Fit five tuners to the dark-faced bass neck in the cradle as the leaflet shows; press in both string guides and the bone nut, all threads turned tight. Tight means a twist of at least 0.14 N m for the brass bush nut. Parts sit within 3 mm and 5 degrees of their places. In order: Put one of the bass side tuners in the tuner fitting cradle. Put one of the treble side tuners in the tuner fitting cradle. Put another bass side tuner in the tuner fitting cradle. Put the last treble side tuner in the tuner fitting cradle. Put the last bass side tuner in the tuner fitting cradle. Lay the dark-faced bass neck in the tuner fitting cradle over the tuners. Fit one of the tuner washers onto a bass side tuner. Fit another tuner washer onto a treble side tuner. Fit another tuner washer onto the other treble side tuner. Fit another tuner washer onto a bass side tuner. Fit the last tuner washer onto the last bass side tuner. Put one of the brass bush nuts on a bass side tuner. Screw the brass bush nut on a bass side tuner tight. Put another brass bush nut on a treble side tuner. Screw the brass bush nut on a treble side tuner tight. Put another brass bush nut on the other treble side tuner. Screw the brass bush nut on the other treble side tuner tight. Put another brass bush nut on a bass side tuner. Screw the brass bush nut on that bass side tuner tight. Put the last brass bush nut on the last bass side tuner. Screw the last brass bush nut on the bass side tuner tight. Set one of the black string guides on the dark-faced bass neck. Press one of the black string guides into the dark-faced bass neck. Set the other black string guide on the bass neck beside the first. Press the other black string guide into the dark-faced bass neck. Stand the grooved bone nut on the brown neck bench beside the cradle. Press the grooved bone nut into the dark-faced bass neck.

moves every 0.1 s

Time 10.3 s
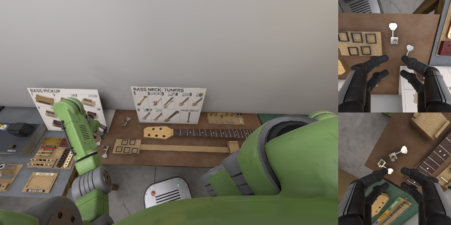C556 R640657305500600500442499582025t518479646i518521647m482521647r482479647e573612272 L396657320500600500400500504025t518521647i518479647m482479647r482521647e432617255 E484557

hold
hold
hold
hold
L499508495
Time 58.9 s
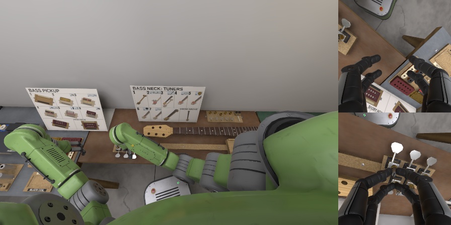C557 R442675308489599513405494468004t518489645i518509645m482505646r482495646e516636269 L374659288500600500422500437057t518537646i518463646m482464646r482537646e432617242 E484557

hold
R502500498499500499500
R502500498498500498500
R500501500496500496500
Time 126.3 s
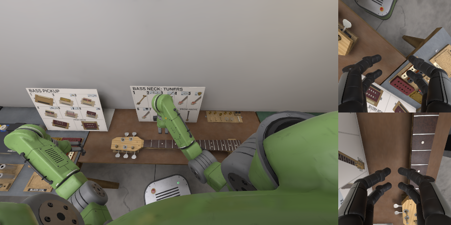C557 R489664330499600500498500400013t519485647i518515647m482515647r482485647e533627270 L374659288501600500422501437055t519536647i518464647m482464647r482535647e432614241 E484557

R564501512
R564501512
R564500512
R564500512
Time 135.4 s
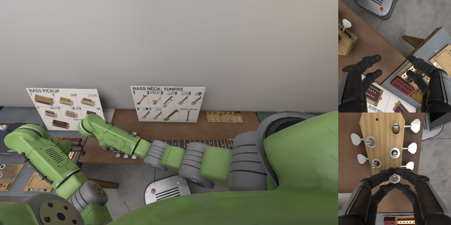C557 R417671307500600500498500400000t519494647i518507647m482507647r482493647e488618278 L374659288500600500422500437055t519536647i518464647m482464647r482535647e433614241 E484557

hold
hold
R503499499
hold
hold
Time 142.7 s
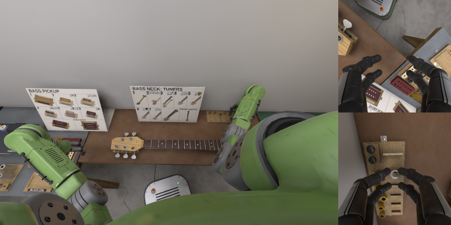C557 R611682361500600500498500400014t519485647i518515647m482515647r482485647e568619297 L374659288500600500422500437055t519536647i518464647m482464647r482535647e432614241 E484557

R499511499
R499509499
R500506499
R500504499
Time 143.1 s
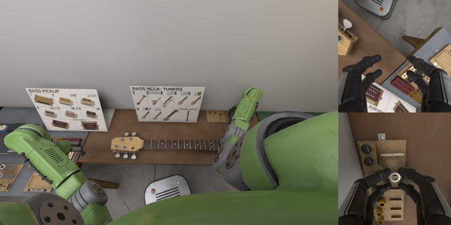C557 R611687361500600500498500400014t519485647i518515647m482515647r482485647e568620297 L374659288500600500422500437055t519536647i518464647m482464647r482535647e432614241 E484557

R500502499
hold
hold
Rt500503500i500497500m500497500r500503500
Rt500506500i500495500m500495500r500505500
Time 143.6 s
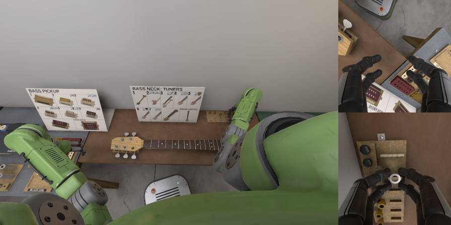C557 R611687361500600500498500400013t519486647i518515647m482515647r482486647e568620297 L374659288500600500422500437055t519536647i518464647m482464647r482535647e432614241 E484557

Ri500495500m500495500r500505500
Rt500506500i500494500m500495500r500506500
Rt500506500i500494500m500495500r500506500
Ri500494500m500495500r500506500
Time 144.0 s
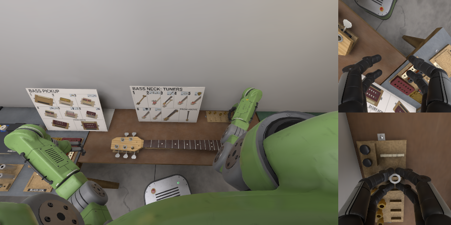C557 R611687361500600500498500400000t519493647i518508647m482509647r482492647e568620297 L374659288500600500422500437055t519536647i518464647m482464647r482535647e432614241 E484557

Rt500502499i500496499m500496499r500504499
Rt500503498i500495498m500496498r500504498
Rm500496498
Rt500504499
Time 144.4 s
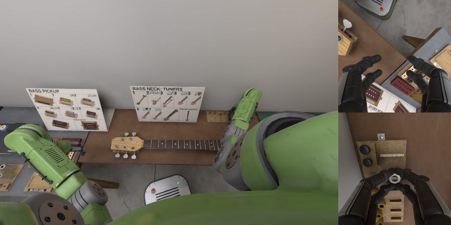C557 R611687361500600500498500400000t519494647i518507647m482507647r482494647e568620297 L374659288500600500422500437055t519536647i518464647m482464647r482535647e432614241 E484557

Rm500496499
hold
hold
R499489499
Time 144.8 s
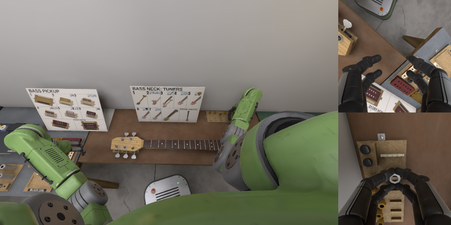C557 R611687361500600500498500400000t519494647i518507647m482507647r482494647e568620297 L374659288500600500422500437055t519536647i518464647m482464647r482535647e432614241 E484557

R498479498
R494474497
R486477494499500500500
R474482491498500500500
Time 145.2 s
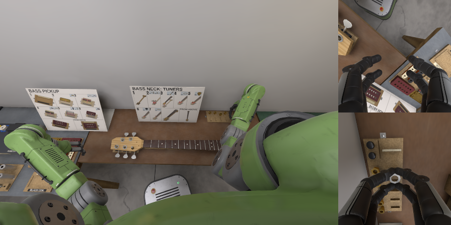C557 R608678360500600500498500400000t519494647i518507647m482507647r482494647e566620295 L374659288500600500422500437055t519536647i518464647m482464647r482535647e432614241 E484557

R461488487497500500500
R450493483497500500500
R443495480497500500500
R440496479496500500500
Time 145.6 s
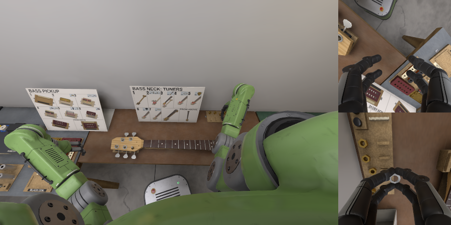C557 R589674354501600497498497400000t519495647i518507647m482507647r482494647e555623287 L374659288500600500422500437055t519536647i518464647m482464647r482535647e432614241 E484557

R439495480496500500500
R439496480496500500500
R440496480496500500500
R440496479496500501500
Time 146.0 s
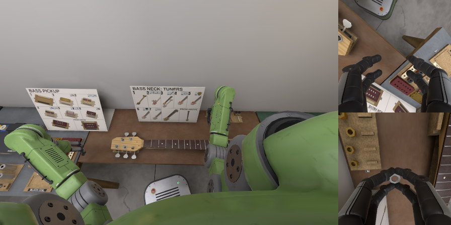C557 R564672346503600492498492400000t519495647i518507647m482507647r482494647e546625277 L374659288500600500422500437055t519536647i518464647m482464647r482535647e432614241 E484557

R440496479496500501500e486495481 Le500501500
R440496479
R440496480498500501500
R440496479
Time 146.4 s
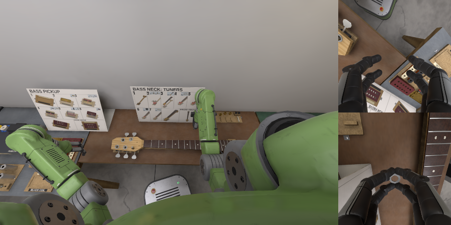C557 R539671337503599489498489401000t519495647i518507647m482507647r482494647e541625269 L374660288500600500422500437055t519536647i518464647m482464647r482535647e432615241 E484557

R440495479
R440496479
R440496479
R441496479500500501500
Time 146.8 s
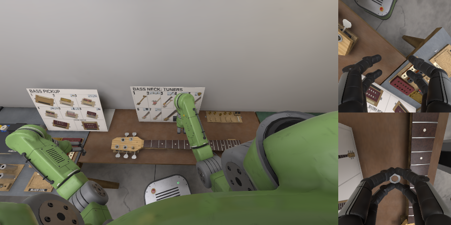C557 R513669329503599489498489401000t519495647i518507647m482507647r482494647e538625266 L374660288500600500422500437055t519536647i518464647m482464647r482535647e432615241 E484557

R440495479501500502500
R440495479502500502500
R440495479503500502500
R440495479503500502500
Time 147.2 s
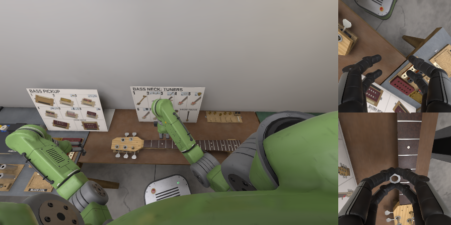C557 R488667320502600492498492400000t519495647i518507647m482507647r482494647e533627268 L374660288500600500422500437055t519536647i518464647m482464647r482535647e432615241 E484557

R440495479502500502500
R441495479502500501500
R441495479503500501500
R442495479503500502500
